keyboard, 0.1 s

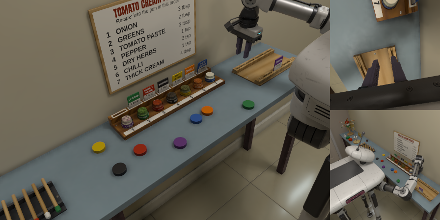R 263 550 999, -5 100 7, -61 -8 79, 27. Base. Camera 1379, -5 63 77, 100 8 0

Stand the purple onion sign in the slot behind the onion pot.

> d23 f1 w1 k1 l1
